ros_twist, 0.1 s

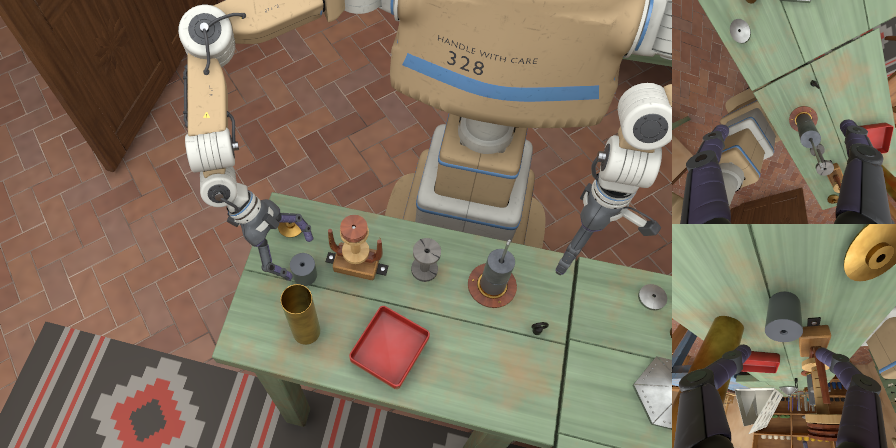R 434 -314 92, 9 57 -82, -99 17 1, 76, tips 0 -47 146, 0 46 146. L 346 198 251, 0 0 -100, 92 -40 0, 126, tips 0 75 146, 0 -74 147. Base. Camera 936 -15 1292, -43 -18 -88, -27 96 -6

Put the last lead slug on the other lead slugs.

right_twist: {linear: {x: 0.000, y: 0.000, z: 0.000}, angular: {x: 0.00, y: 0.00, z: 0.00}}
right_gripper: {position: 0.076}
right_thumb: {thumb_x: 0.000, thumb_y: 0.000, thumb_z: 0.000}
right_index: {index_x: 0.000, index_y: 0.000, index_z: 0.000}
left_twist: {linear: {x: 0.000, y: 0.000, z: 0.000}, angular: {x: 0.00, y: 0.00, z: 0.00}}
left_gripper: {position: 0.126}
left_thumb: {thumb_x: 0.000, thumb_y: 0.000, thumb_z: 0.000}
left_index: {index_x: 0.000, index_y: 0.000, index_z: 0.000}
cmd_vel: {linear: {x: 0.000, y: 0.000}, angular: {z: 0.00}}
